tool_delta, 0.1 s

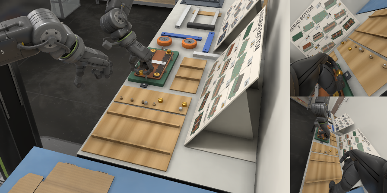R -132 458 659, 0 100 1, 81 -1 59, 39, tips 13 4 97, 13 74 98, 5 37 63, -8 34 55, -18 33 50. L -23 615 929, 0 100 0, -94 0 33, 4, tips 14 -26 90, 15 -50 91, 5 -36 55, -8 -33 50, -18 -34 45. Base. Camera 663, -1 61 79, 100 2 0

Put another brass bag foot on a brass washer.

R500500500500500500501t500499500i501500500m500500500r500500500l500500500 L458506499500500500496t501494497i501505498m500500499r500499498l500499499 B500500500
